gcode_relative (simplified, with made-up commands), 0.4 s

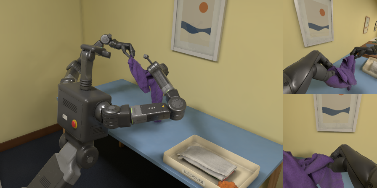R 577 -31 1144, 33 63 -71, 94 -13 32, 0, tips 13 42 125, 21 51 126, 1 50 126, -12 47 122, -28 49 109. L 549 198 1214, 1 -69 -72, -86 36 -36, 4, tips 15 -33 125, 22 -52 126, 4 -52 126, -13 -48 122, -28 -49 109. Base. Camera -680 -1166 1721, 64 66 -40, 72 -69 3

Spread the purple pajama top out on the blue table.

T1 G91 G1 X-6.2 Y-12.9 Z34.6 A-10.5 B-6.2 C-3.6 S0.0
T2 G91 G1 X2.6 Y0.4 Z-29.8 A-3.8 B7.1 C3.9 S0.0
